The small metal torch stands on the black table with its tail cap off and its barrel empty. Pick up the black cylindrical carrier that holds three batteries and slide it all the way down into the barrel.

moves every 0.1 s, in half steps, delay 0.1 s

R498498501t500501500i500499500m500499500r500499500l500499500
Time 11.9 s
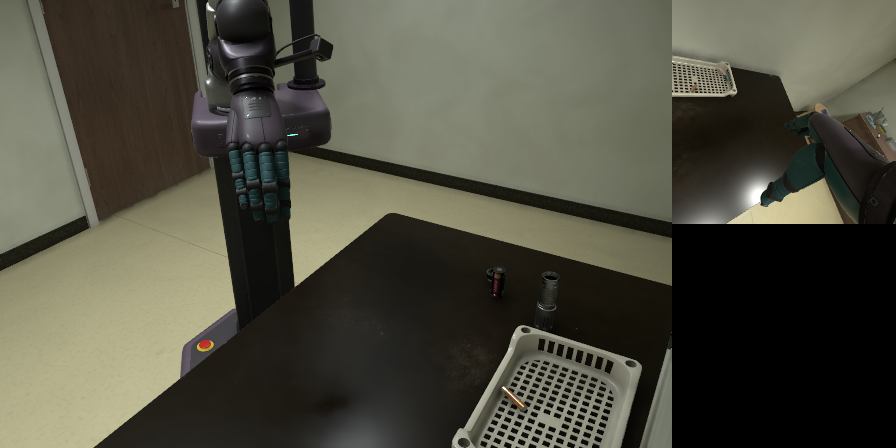C528 R474580429500600500518500402096t515488623i521606624m504606625r487607622l472604602e455474525

R506500505500496500500t500512501i500488501m500488500r500488500l500491505
R521502512500492500500t500511501i500487501l500492504
R545508522500484500500t500515501i500487501m500488500r500489500
R575512533500474500500t500513500i500488500m500488500r500489500l501490504
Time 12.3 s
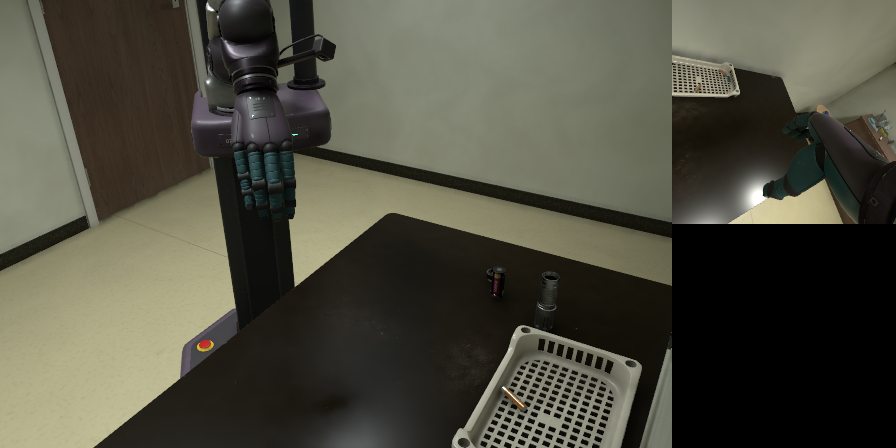C528 R476580430500600500521500402081t515498624i521594625m504596625r487596622l472596607e455474525

R595518541500466500500t500513500i500489500m500488500r500488500l500488502
R608520546500462500500t500505500i500491500m500489500r500489500l500494501
R613522550499462498500t500505500i500496500m500495500r500495500l500497500
R616520550499464498500t500504500m500499500r500497500l500499500
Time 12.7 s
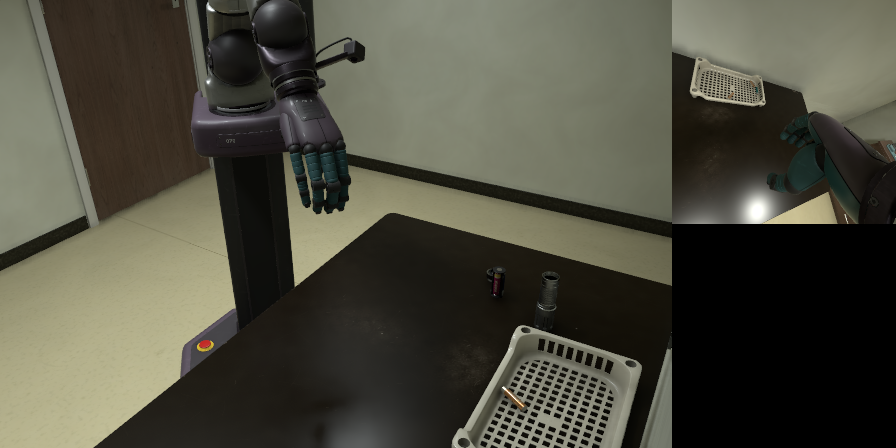C528 R494583437499600500540501408056t515511624i521581626m504582625r488583622l473585609e455474524

R616520550499466498500t501516498i500493499m500498499
R616520550500468500500t500503500i500497500m500498500l500498500
R616524550500470500500t500497500i500501500m500499500
R616526550502472499500
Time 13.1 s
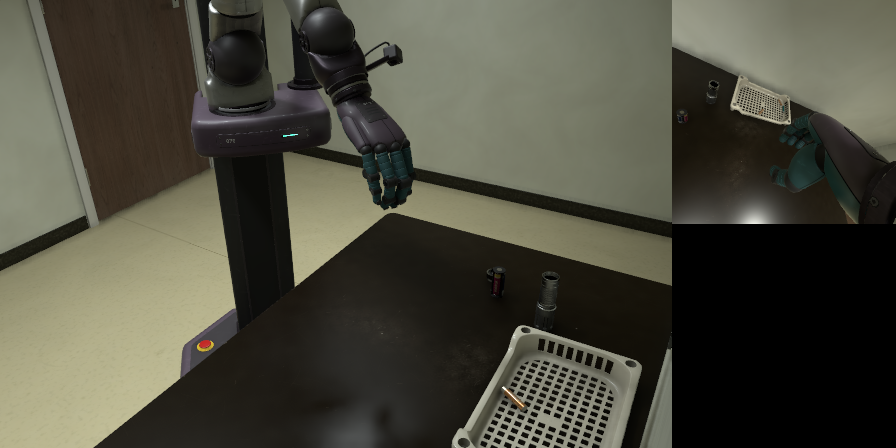C528 R518588447499600500561500420046t515518624i521577625m504580625r488581622l473583610e462477520

R613530550500476497500
R612534548500480497500
R609540548499484498500
R608546546500486500500
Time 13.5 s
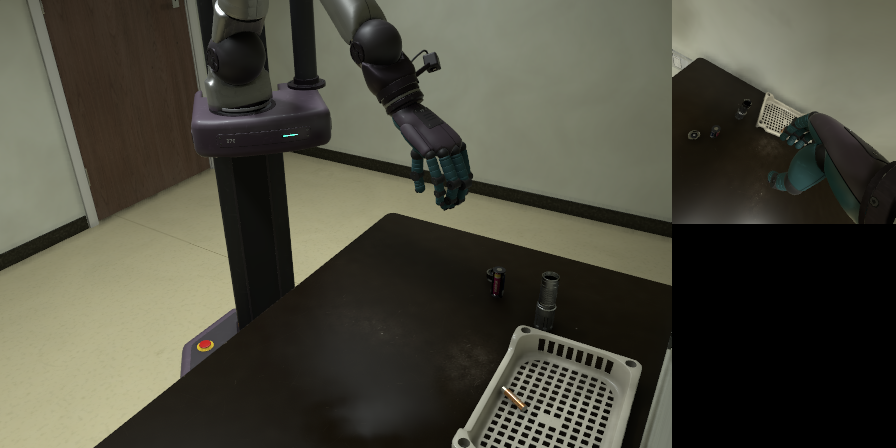C528 R536593454500600500570500428052t515513624i521580625m504580625r488581622l473583609e469479518

R605554546500488500500
R602562543499490498500
R589570540499492498500
R575578533499494498500
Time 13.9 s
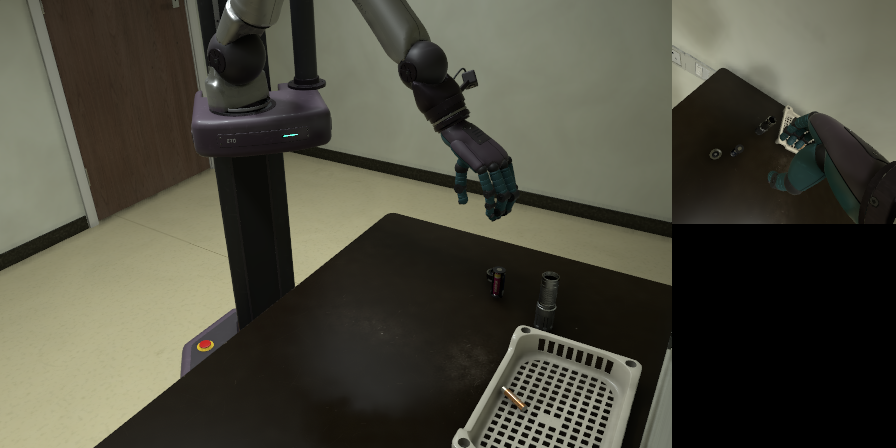C528 R557605463500600500575500434052t515513624i521580625m504580625r488581622l473583609e489489517

R554574525499494498500
R537560518
R520536511
R506516505
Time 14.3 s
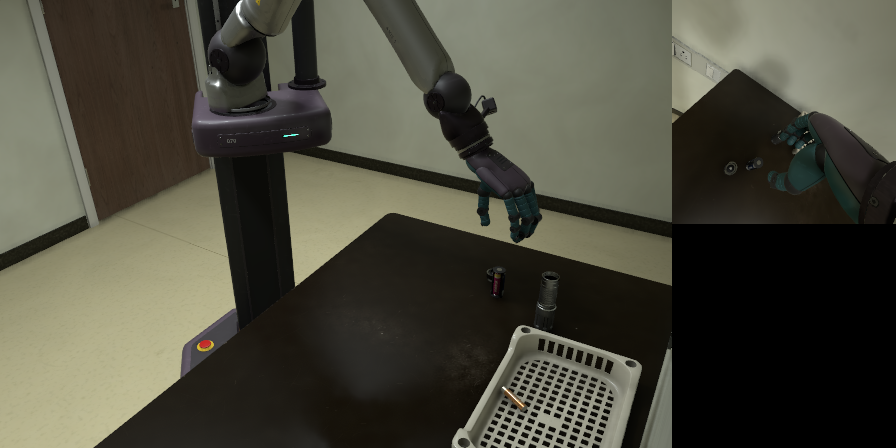C528 R565616466500600500577500436052t515513624i521580625m504580625r488581622l473583609e497495516

hold
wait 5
R497496502
hold
hold
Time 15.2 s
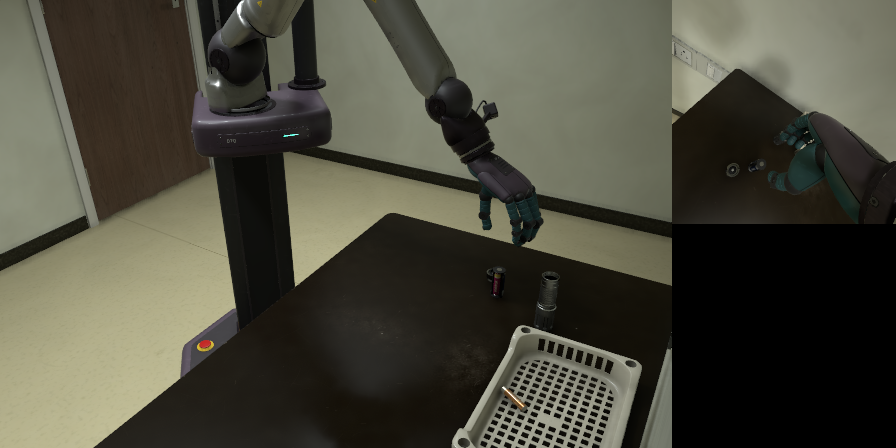C528 R566618466500600500577500436052t515513624i521580625m504580625r488581622l473583609e499497516

hold
R497508502t500505500i500495500m500495500r500495500l500496500
R496522505
R495544506t500505500i500495500m500495500r500495500l500496500
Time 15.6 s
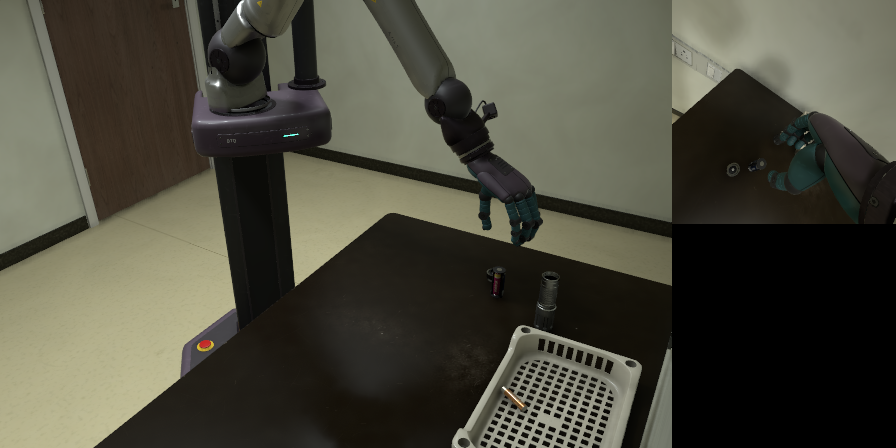C528 R565618466500600500577500436048t515515624i521578625m504578625r488579622l472581609e499497516

R493558507t499500500i500499500m499500500r500497500l500496500
R493568505t500504500i500497500m500499500
R495570503t500502500i500499500m500498500
R497558502t500504500i500497500m500498500r500499500
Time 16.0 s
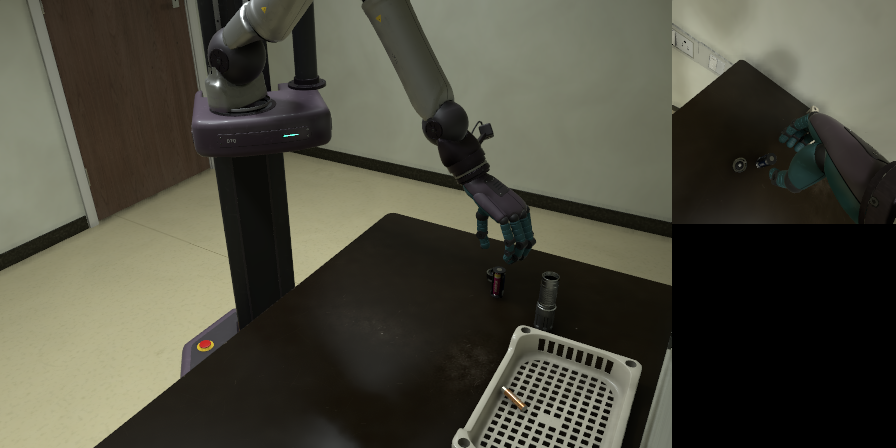C528 R565629467500600500577500436041t515519624i521574625m504575625r488575622l472576609e503502513

R497542502500500500500t500499500i500499500m501500500
R497522502t500500501i500501500m500499500
Rt500499500i500501500
Rm500499500
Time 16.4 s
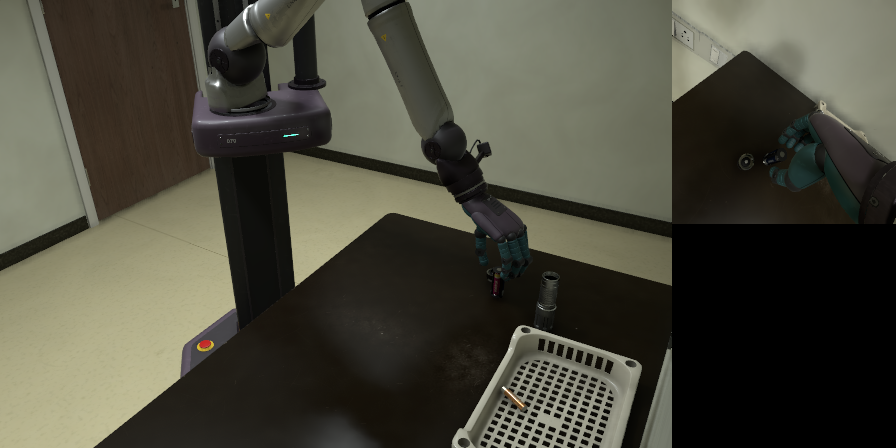C528 R564636467500600500577500436039t515520625i521574625m504573625r488574622l472576609e506508510

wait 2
R499504498t500505500i500495500m500495500r500495500l500496500
R499508496
R499508496t500505500i500495500m500495500r500495500l500496500
Rt500504500i500494500m500495500r500495500l500495500
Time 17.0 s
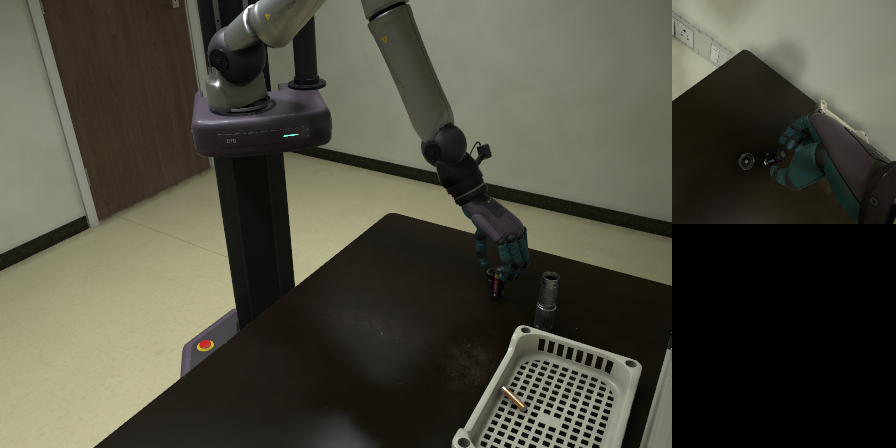C528 R565637467500600500577500436032t515523624i521570626m504570625r488570622l472573609e507509510

Rt500504500i500495500m500495500r500495500l500495500
Rt500504500i500494500m500495500r500495500l500495500
Rt500504500i500494500m500495500r500495500l500494500
Rt500504500i500494500m500495500r500495500l500494500
